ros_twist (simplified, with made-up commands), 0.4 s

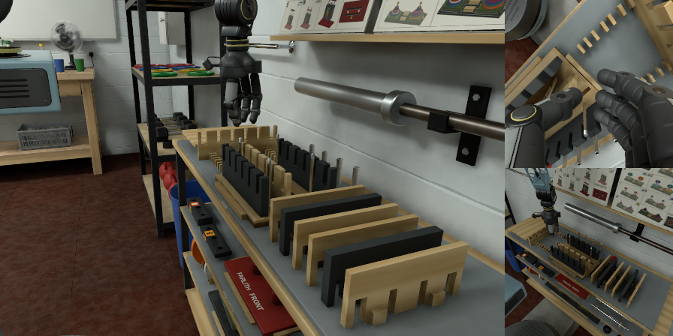R 627 122 185, 6 3 -100, 77 63 7, 17, tips 0 -21 176, 30 19 178, 0 19 178, -30 19 178. Camera 180 -798 389, 44 83 -33, 89 -46 1

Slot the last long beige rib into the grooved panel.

twist: {linear: {x: 0.068, y: 0.149, z: 0.001}, angular: {x: -0.01, y: 0.01, z: 0.70}}
gripper: {position: 0.017}
thumb: {thumb_x: 0.000, thumb_y: 0.000, thumb_z: 0.000}
index: {index_x: 0.000, index_y: 0.000, index_z: 0.000}
middle: {middle_x: 0.000, middle_y: 0.000, middle_z: 0.000}
ring: {ring_x: 0.000, ring_y: 0.000, ring_z: 0.000}
